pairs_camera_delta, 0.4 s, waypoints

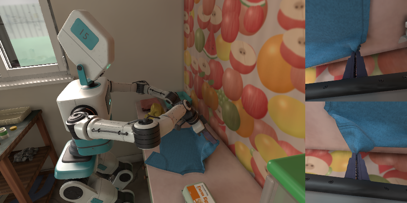R 313 201 913, 67 67 32, -1 -43 90, 3. L 286 151 1149, 67 67 32, 0 -43 91, 3. Base. Camera 701, -8 -90 -43

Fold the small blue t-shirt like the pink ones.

R: position x=+50 y=+21 z=+11 rotation rx=+0.2 ry=-3.1 rz=+6.6 grip=-1 | L: position x=+24 y=+11 z=+3 rotation rx=-0.2 ry=-2.9 rz=+6.2 grip=-2 | base forward=+0 left=+0 turn_left=+0.0
